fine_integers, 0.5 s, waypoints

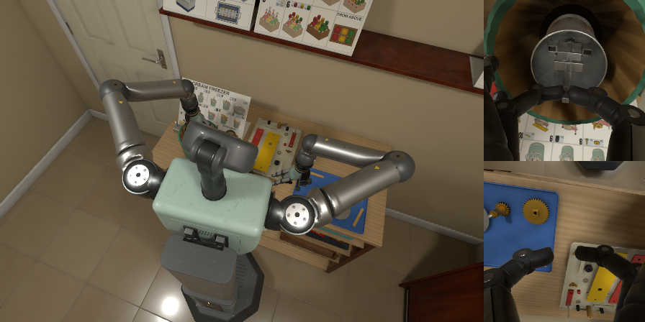R 376 -264 221, -1 0 -100, -9 100 0, 22, tips 0 -20 128, 23 103 129, 0 19 130, -23 102 130. L 556 267 220, 5 -6 -100, 12 99 -6, 1, tips 0 12 129, 23 -78 145, 0 -7 131, -23 -78 145. Base. Camera -242 -132 1327, 52 10 -85, 24 -97 3
37561,-26420,22101,1430,-31329,13,2159,0,-2049,12845,2303,10282,12903,0,1880,13046,-2303,10166,13010,55593,26673,22030,1793,30828,-922,119,0,1201,12885,2303,-7760,14467,0,-688,13096,-2303,-7755,14541,0,0,0

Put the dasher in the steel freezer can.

37552,-26424,22105,1429,-31331,8,2140,0,-2072,12826,2303,10250,12934,0,1893,13040,-2303,10224,12882,55770,26627,21610,1796,30821,-911,0,0,234,12303,2303,-7767,14461,0,991,11974,-2303,-7786,14554,2,-2,4
